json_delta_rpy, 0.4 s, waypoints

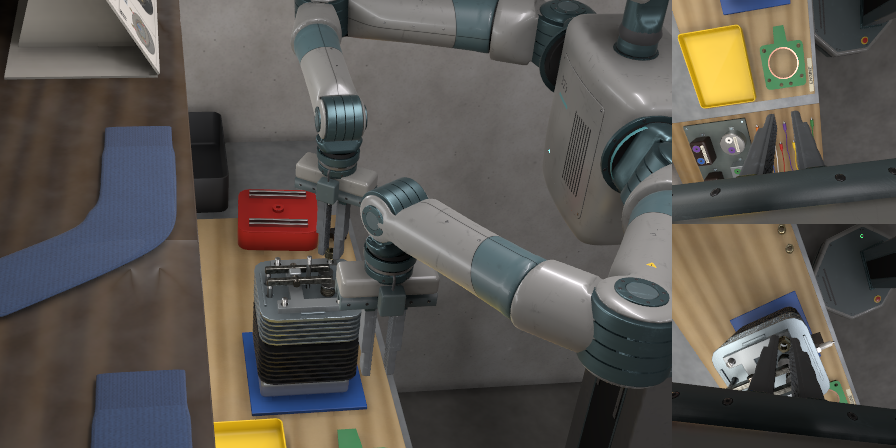R 495 -55 246, 0 -1 -100, -84 54 0, 16. L 496 337 340, 0 0 -100, -100 0 0, 22. Base. Camera 796 1455 1394, -16 -80 -58, -99 15 6

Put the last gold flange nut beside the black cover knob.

{"right": {"position": {"x": -11.6, "y": -38.3, "z": 36.0}, "rotation": {"roll": 0.0, "pitch": 0.0, "yaw": -2.6}, "grip": 0.00}, "left": {"position": {"x": 0.0, "y": 0.1, "z": 0.0}}}
